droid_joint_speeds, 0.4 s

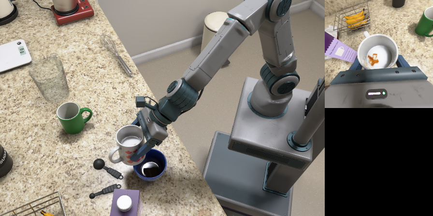R joints -31 18 26 107 123 -16 67, 454 482 136, 52 52 -68, 62 -78 -12, 82. Torso joints 454. Camera 212 889 921, 20 -58 -79, -94 -33 0

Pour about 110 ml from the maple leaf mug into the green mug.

[0.22, 0.36, 0.07, -0.64, 0.34, -0.30, -0.04, 0.35, 0.000]
